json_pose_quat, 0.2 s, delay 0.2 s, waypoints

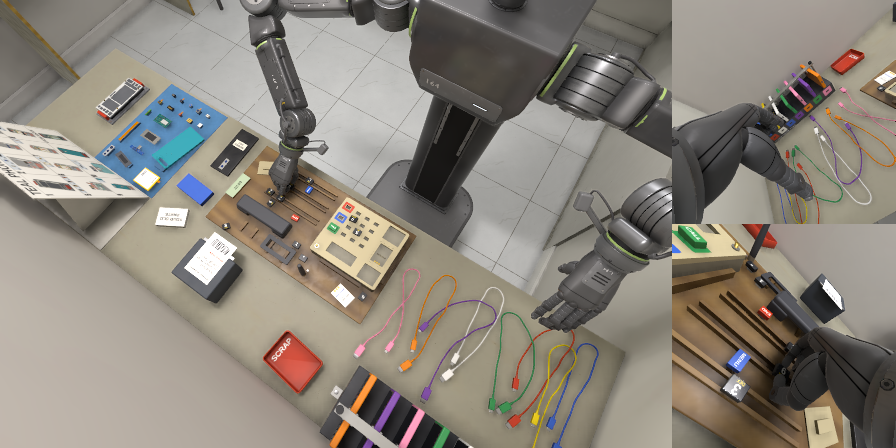R 429 -285 840, 0 0 -100, 100 5 0, 6, tips 14 25 91, 15 50 92, 6 37 62, -8 34 56, -18 33 50. L 423 332 1130, 0 0 -100, -100 0 0, 81, tips 13 10 103, 18 -89 104, 3 -90 105, -11 -90 102, -24 -88 86. Base. Camera 711 111 1738, -28 -23 -93, -58 81 -3
{"right": {"position": [0.429, -0.285, 0.840], "rotation": [0.002, 0.691, 0.723, -0.001], "gripper": 0.006, "thumb": [0.014, 0.025, 0.091], "index": [0.015, 0.050, 0.092], "middle": [0.006, 0.037, 0.062], "ring": [-0.008, 0.034, 0.056], "little": [-0.018, 0.033, 0.050]}, "left": {"position": [0.423, 0.332, 1.130], "rotation": [0.001, 0.707, -0.707, -0.001], "gripper": 0.081, "thumb": [0.013, 0.010, 0.103], "index": [0.018, -0.089, 0.104], "middle": [0.003, -0.090, 0.105], "ring": [-0.011, -0.090, 0.102], "little": [-0.024, -0.088, 0.086]}, "base": [0.000, 0.000, 0.000]}

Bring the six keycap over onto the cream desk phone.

{"right": {"position": [0.428, -0.285, 0.845], "rotation": [0.004, 0.690, 0.724, 0.002], "gripper": 0.000, "thumb": [0.015, 0.029, 0.088], "index": [0.016, 0.047, 0.090], "middle": [0.006, 0.037, 0.059], "ring": [-0.008, 0.034, 0.052], "little": [-0.017, 0.033, 0.048]}, "left": {"position": [0.424, 0.332, 1.129]}, "base": [-0.001, -0.001, 0.000]}
